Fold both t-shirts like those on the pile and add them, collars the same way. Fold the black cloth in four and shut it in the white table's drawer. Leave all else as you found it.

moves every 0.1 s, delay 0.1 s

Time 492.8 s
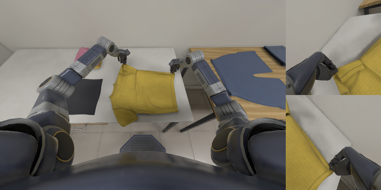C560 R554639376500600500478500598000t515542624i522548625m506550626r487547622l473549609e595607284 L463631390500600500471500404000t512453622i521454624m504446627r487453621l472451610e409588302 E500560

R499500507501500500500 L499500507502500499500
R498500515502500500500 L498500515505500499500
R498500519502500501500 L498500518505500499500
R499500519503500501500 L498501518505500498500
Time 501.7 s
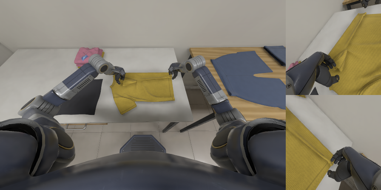C560 R551638364500600501477499597030t515524625i521569626m504569625r488570621l473572609e597611276 L460637351496599490464489408030t515476625i521431625m504431625r487431622l472429609e394597282 E500560

R498498472499499500500 L499498470502504499500e490505478
R498498472499499500500 L500498470502504499500e490506477
R498498472499498500500 L500497470502503499500e492506477
R498498472 L499497470502503499500e493506476
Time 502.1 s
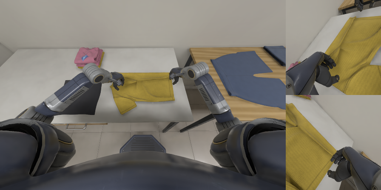C560 R550638352500600500476500597030t515524625i521569626m504569625r488570621l473572609e597616267 L459636338497600494459493409030t515476625i521431625m504431625r487431622l472429609e390600272 E500560

R498499472 L499497470502503499500e493505475
R498499472500499500500 L499497470502503499500
R498498472 L499497470502504499500
R498498471499499499500 L499498470502504499500
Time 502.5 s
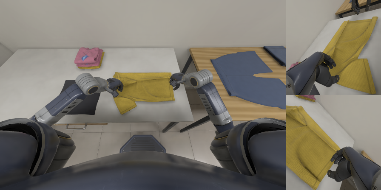C560 R549637339500600501474499597030t515524625i521569626m504569625r488570621l473572609e595621255 L459634324499600498454498411030t515476625i521431625m504431625r487431622l472429609e386603257 E500560

R498498473499499499500e497505481 L499498472501503499500
R498499484500499500500e500502489 L500498482
R500499495e501500497 L501499494500501500500
hold
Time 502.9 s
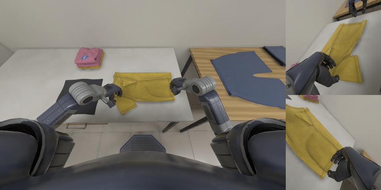C560 R549636332500600501473499596030t515524625i521569626m504569625r488570621l473572609e594623250 L459634317500600500451500413030t515476625i521431625m504431625r487431622l472429609e385604250 E500560

hold
R500500499
hold
R500503497 L500504496
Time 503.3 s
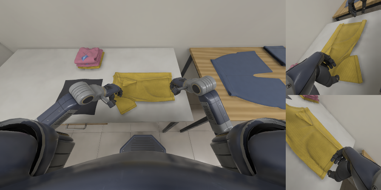C560 R549636332500600500473500596030t515524625i521569626m504569625r488570621l473572609e594623249 L459634316500600500451500413030t515476625i521431625m504431625r487431622l472429609e385604250 E500560

R500508496500501500500 L502511491
R500512495500502500500 L504515487500499500500
R500512494500503500500 L504516486
R500512494500503500500 L504516486
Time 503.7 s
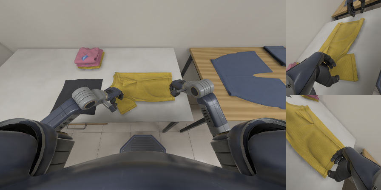C560 R549640330500600500475500597030t515524625i521569626m504569625r488570621l473572609e592624246 L460639313500600500451500413030t515476625i521431625m504431625r487431622l472429609e386605245 E500560

R500513494500502500500 L504516487500500499500
R500513495 L503515490
R500512497500501500500 L502514494
R500512499 L501513497
